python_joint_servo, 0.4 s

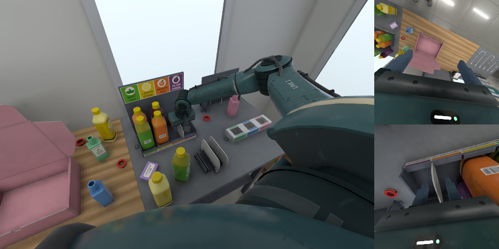R joints 79 49 -111 82 73 -50 53, 533 -328 70, 24 -4 -97, 17 98 0, 41. L joints 168 33 -147 67 -38 115 -166, 381 337 664, 0 0 -100, 0 100 0, 110. Torso joints 497. Base. Head -36 46. Camera 94 -48 626, 56 -41 -72, -59 -81 0
right.servo_j([1.377, 0.863, -1.941, 1.435, 1.282, -0.879, 0.917])
right.gripper.move(0.041)
left.servo_j([2.935, 0.571, -2.565, 1.171, -0.662, 2.011, -2.905])
left.gripper.move(0.110)
torso.move(0.497)
base.move(0.000, 0.000, 0.000)
head.move(-0.633, 0.800)

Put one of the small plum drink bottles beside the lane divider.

right.servo_j([1.386, 0.873, -1.938, 1.449, 1.283, -0.889, 0.917])
right.gripper.move(0.052)
left.servo_j([2.935, 0.572, -2.565, 1.172, -0.662, 2.011, -2.904])
